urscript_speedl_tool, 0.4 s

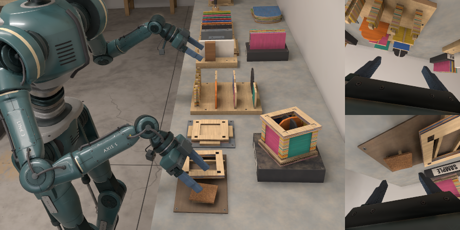R 35 698 832, 67 71 -19, 28 0 96, 84. L 75 592 1488, 81 58 -8, 10 0 99, 110. Base. Camera 758, -3 51 86, 100 6 0

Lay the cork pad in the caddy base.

speedl(in_tool([0.013, 0.000, 0.018, 0.00, 0.00, 0.00]), a=5) # right
rq_move(60) # right
speedl(in_tool([0.000, 0.000, 0.000, 0.00, 0.00, 0.00]), a=5) # left
rq_move(0) # left
set_base([0.000, 0.000, 0.000])
